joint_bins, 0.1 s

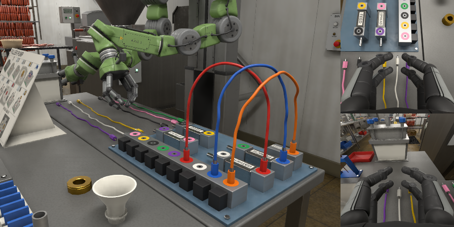R joints -17 -10 56 46 63 134 -44, 485 -310 122, 0 -93 -38, -100 1 -1, 19, tips 18 -17 147, 18 17 146, -18 17 147, -18 -17 147. L joints -20 -12 75 40 91 142 -47, 498 187 117, 2 55 -84, 100 -3 1, 18, tips 18 17 147, 18 -17 146, -18 -17 147, -18 17 147. Torso joints 770. Base. Camera 974 987 355, -61 -74 -29, -77 64 0

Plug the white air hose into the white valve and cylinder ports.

128 128 128 128 128 128 128 37 128 128 128 128 128 128 128 128 128 128 128 128 128 129 127 128 129 127 128 36 128 128 128 128 128 128 128 128 128 128 128 128 128 128 128 128
